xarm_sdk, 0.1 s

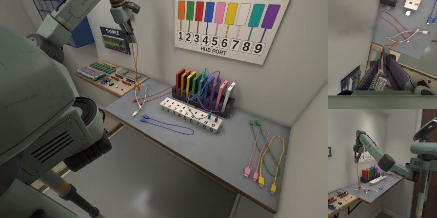R 686 263 312, 26 1 -97, -93 -28 -25, 3. Base. Camera 168 -330 534, 58 47 -66, 60 -80 -4
arm.set_servo_cartesian([686.4, 262.7, 312.3, -165.4, -3.8, -73.9])
arm.set_gripper_position(21)
base.move(0.0, 0.0, 0.0)

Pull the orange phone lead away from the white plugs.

arm.set_servo_cartesian([686.5, 264.2, 312.6, -165.3, -3.6, -74.0])
arm.set_gripper_position(43)
